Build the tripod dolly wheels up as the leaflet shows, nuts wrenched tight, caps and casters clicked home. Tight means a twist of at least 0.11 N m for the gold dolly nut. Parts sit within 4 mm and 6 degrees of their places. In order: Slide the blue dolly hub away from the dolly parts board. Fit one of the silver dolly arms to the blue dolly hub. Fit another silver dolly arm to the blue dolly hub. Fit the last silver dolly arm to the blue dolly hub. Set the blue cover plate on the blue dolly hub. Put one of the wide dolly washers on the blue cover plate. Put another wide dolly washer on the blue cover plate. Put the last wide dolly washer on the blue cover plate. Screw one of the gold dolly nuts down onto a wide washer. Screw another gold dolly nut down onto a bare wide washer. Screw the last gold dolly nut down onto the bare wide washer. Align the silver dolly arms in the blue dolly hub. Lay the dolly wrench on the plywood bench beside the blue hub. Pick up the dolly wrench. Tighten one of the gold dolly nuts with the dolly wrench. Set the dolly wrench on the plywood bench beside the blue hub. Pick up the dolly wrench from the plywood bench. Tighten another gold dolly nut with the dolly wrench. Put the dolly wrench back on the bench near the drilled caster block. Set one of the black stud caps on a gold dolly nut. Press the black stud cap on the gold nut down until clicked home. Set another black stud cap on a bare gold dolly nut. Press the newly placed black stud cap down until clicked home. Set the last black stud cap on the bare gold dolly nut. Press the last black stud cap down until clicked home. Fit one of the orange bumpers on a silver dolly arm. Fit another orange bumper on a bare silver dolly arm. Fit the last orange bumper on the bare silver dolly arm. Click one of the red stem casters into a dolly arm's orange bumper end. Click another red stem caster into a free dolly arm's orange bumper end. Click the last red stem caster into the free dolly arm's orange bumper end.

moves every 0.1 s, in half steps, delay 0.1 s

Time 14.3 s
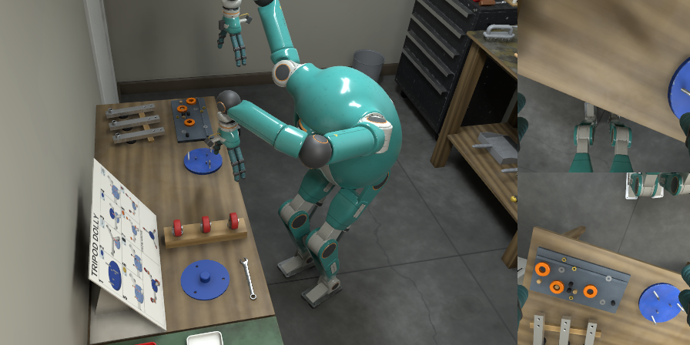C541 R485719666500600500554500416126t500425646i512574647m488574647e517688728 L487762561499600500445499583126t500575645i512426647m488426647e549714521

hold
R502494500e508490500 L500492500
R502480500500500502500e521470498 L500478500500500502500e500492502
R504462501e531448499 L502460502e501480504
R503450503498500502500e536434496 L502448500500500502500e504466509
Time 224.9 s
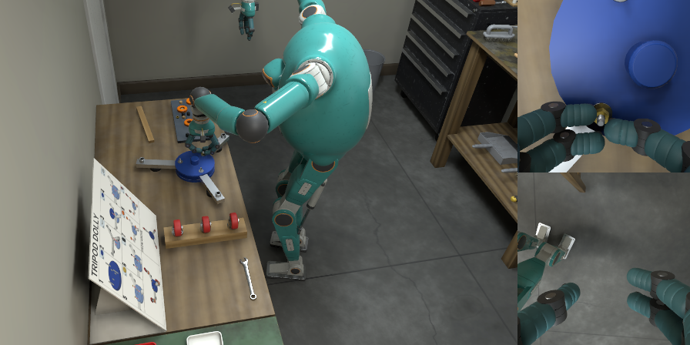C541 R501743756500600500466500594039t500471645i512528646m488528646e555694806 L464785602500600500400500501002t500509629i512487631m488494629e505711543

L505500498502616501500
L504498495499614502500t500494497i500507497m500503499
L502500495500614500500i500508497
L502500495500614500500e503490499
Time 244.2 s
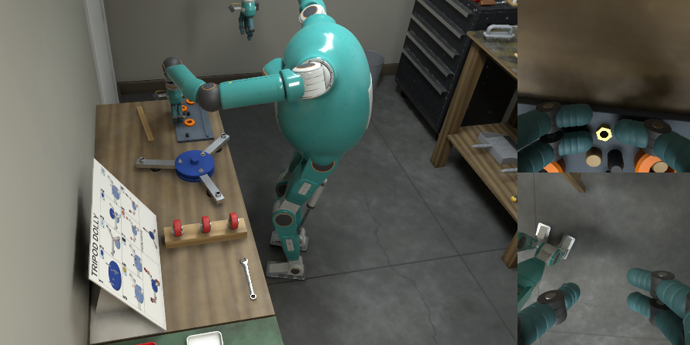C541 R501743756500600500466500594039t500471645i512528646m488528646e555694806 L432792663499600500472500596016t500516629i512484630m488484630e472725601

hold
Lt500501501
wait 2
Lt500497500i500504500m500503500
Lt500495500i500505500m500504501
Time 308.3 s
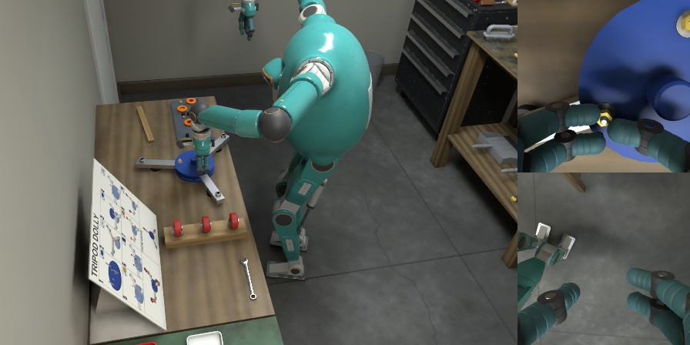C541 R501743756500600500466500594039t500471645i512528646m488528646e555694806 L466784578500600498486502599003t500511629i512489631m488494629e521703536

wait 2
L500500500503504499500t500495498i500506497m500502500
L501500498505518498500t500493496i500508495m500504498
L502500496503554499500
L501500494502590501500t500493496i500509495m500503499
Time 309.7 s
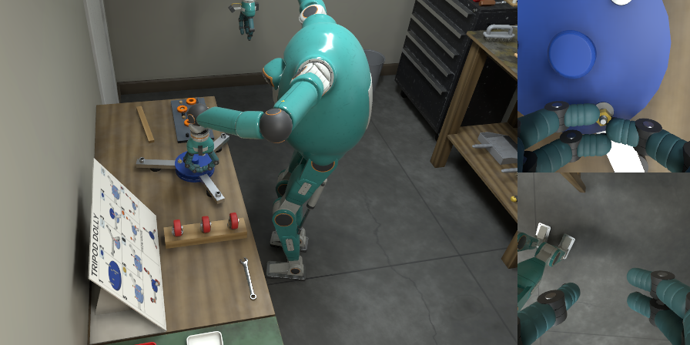C541 R501743756500600500466500594039t500471645i512528646m488528646e555694806 L464784577500600500600500498000t500510630i512489631m488499628e522704535

L494502504500566500500
hold
hold
hold
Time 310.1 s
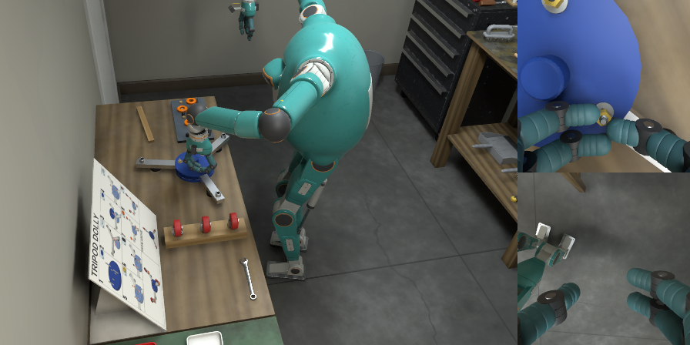C541 R501743756500600500466500594039t500471645i512528646m488528646e555694806 L464784577500600499592500460000t500511630i512489631m488499628e521704536

Lt500496498i500505497
L498502504502488501500t500499500i500501500
L500502504502448501500t500502500i500498500m500498500
L501500503500408500500t500503500i500497500m500497500
L504500502498388499500t500504499i500495500m500495500
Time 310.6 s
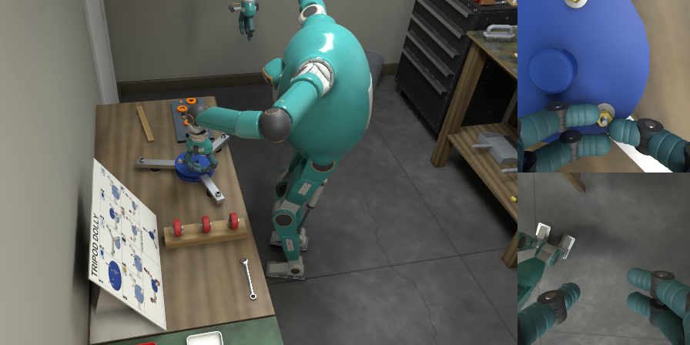C541 R501743756500600500466500594039t500471645i512528646m488528646e555694806 L464784577499600500599501483002t500512631i512488631m488498628e521703536

L505500502498384499500i500498500
L505500502500386500500
L505500502500386500500t500499500i500501500m500495501
L505500502501386498500m500495502
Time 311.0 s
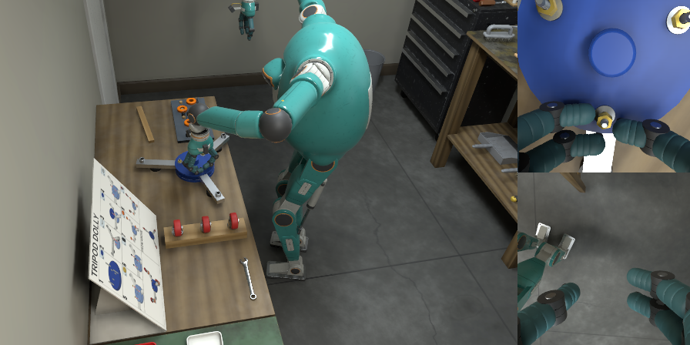C541 R501743756500600500466500594039t500471645i512528646m488528646e555694806 L465784577499600500578501563009t500516630i512486631m488494628e521703535

L505500502499388497500m500495503
L503500503498386499500
L502502505498394499500i500501499m500498501e497498501
L500500504500432500500
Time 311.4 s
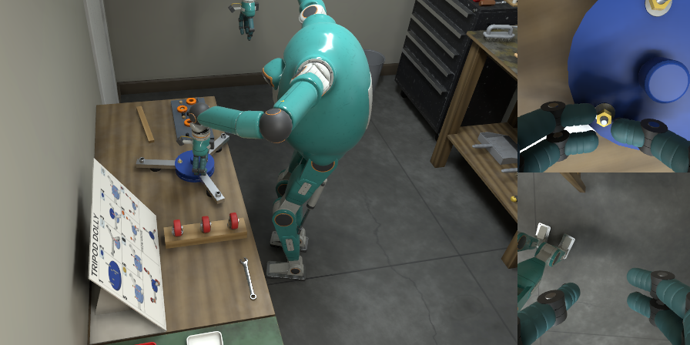C541 R501743756500600500466500594039t500471645i512528646m488528646e555694806 L465784578500600500506500600010t500514630i512486631m488489630e522704535

Lm500499500
L500500500
hold
Lt500495499i500504500m500504500
L501500498i500505500m500505500
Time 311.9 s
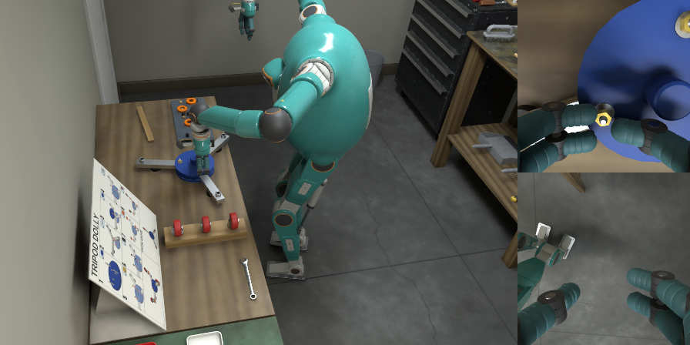C541 R501743756500600500466500594039t500471645i512528646m488528646e555694806 L465784578500600500486500599010t500514630i512487630m488488630e521703535

L502500496500502500500t500495500i500505500
L501500498500504500500t500501500i500500499m500505500
L501502498500512500500t500499499i500502499m500501500
L502502496500550500500t500496497i500504498m500502499
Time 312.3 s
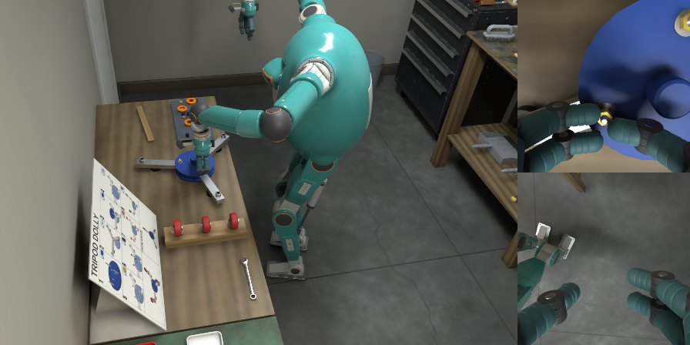C541 R501743756500600500466500594039t500471645i512528646m488528646e555694806 L466784578500600500488500599004t500512630i512489631m488493631e522703535

L500500496500590500500t500493495i500506497m500503497
L498500495500608500500t500492495i500507497m500504497
L496502494502614501500t500492495m500504498
L495502496502616501500i500508496
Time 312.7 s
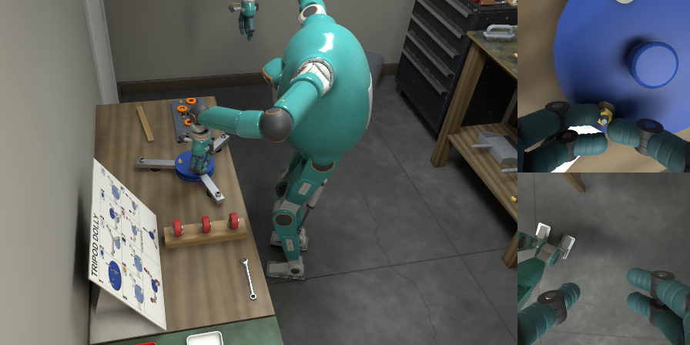C541 R501743756500600500466500594039t500471645i512528646m488528646e555694806 L465784577500600500550500586002t500511630i512489631m488496628e522703535

L495502496502614501500t500492495
L495502498500614500500e495500502
L494502499500612500500
L493502501500614500500
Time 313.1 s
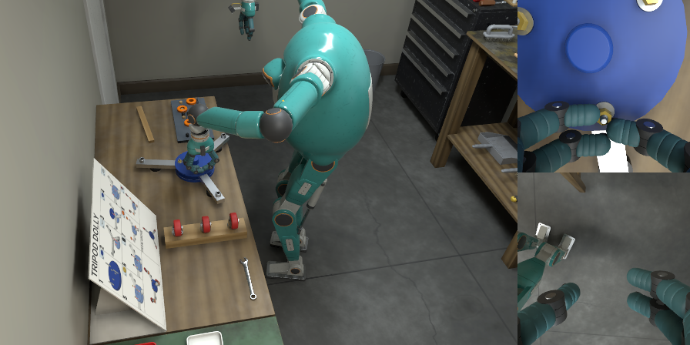C541 R501743756500600500466500594039t500471645i512528646m488528646e555694806 L464784576500600500598500520000t500511630i512489631m488498627e522703535

L495500502502608501500
L497500503502568501500
L499502502500524500500
hold
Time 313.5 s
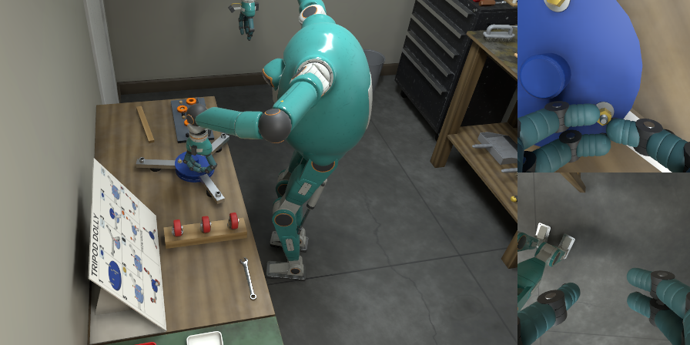C541 R501743756500600500466500594039t500471645i512528646m488528646e555694806 L463784576500600500592500460000t500511630i512489631m488498627e521704535

hold
L501502503500498500500t500494496i500507497
L500500504501488498500t500498499i500502499
L503500503501450498500t500501500i500499500m500499500
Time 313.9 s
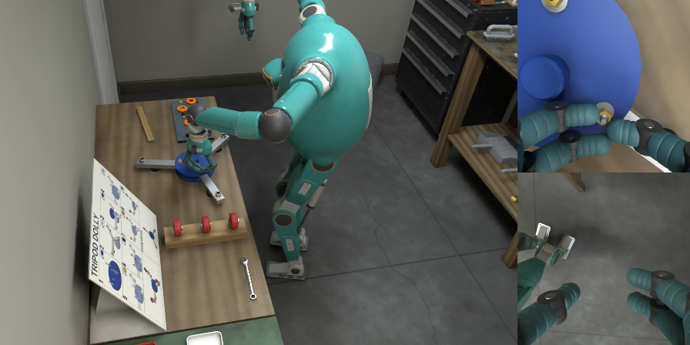C541 R501743756500600500466500594039t500471645i512528646m488528646e555694806 L463784576500600500592500461000t500511630i512489631m488498627e521704535

L504502502500410500500t500502500i500498500m500498500
L504502502500388500500t500504500i500496500m500496500
L505500502498386499500
L505498502498386499500i500499500e502490501
